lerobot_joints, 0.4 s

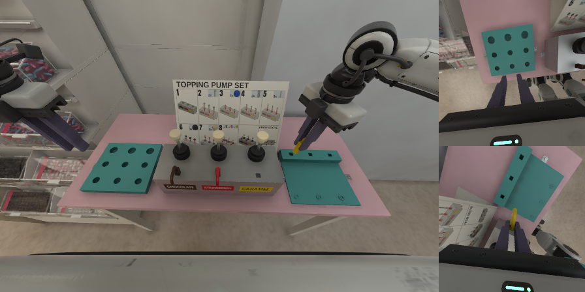R joints 92 55 -84 110 -86 97 -53, 427 -252 162, -1 0 -100, -95 -31 1, 13. L joints 111 77 -97 112 -81 101 -146, 385 384 207, 0 0 -100, -3 -100 0, 28. Torso joints 353. Base. Head 0 52. Camera 145 0 513, 61 0 -79, 0 -100 0
{"right_j1.pos": 92.2, "right_j2.pos": 55.3, "right_j3.pos": -84.3, "right_j4.pos": 110.3, "right_j5.pos": -85.9, "right_j6.pos": 97.0, "right_j7.pos": -53.0, "right_grip.pos": 10, "left_j1.pos": 110.8, "left_j2.pos": 77.1, "left_j3.pos": -96.5, "left_j4.pos": 111.9, "left_j5.pos": -80.5, "left_j6.pos": 100.9, "left_j7.pos": -145.9, "left_grip.pos": 22, "t1.pos": 352.9, "forward.pos": 0.0, "left.pos": 0.0, "turn_left.pos": 0.0, "pan.pos": 0.0, "tilt.pos": 52.1}

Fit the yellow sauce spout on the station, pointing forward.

{"right_j1.pos": 96.2, "right_j2.pos": 53.9, "right_j3.pos": -84.9, "right_j4.pos": 121.8, "right_j5.pos": -80.9, "right_j6.pos": 97.0, "right_j7.pos": -2.5, "right_grip.pos": 0, "left_j1.pos": 110.7, "left_j2.pos": 77.1, "left_j3.pos": -96.6, "left_j4.pos": 112.0, "left_j5.pos": -80.6, "left_j6.pos": 100.8, "left_j7.pos": -146.0, "left_grip.pos": 22, "t1.pos": 353.6, "forward.pos": 0.0, "left.pos": 0.0, "turn_left.pos": 0.0, "pan.pos": 0.1, "tilt.pos": 52.1}
